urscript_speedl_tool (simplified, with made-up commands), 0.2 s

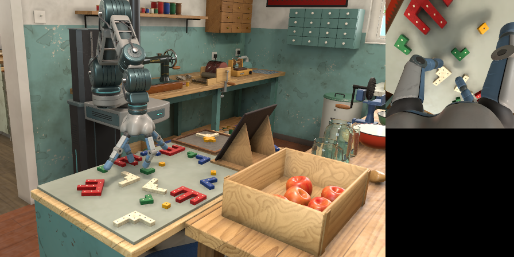R -162 439 1118, 0 100 0, 77 0 -64, 47, tips 0 -33 157, 124 0 138, 0 33 157, -124 0 138. Base. Camera 507, 1 28 96, 100 -3 0

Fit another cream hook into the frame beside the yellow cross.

speedl(in_tool([-0.144, 0.023, 0.033, 0.00, 0.00, 0.00]), a=5)
rq_move(181)
set_thumb([0.000, 0.000, 0.000])
set_index([0.000, 0.000, 0.000])
set_middle([0.000, 0.000, 0.000])
set_ring([0.000, 0.000, 0.000])
set_base([0.000, 0.000, 0.00])
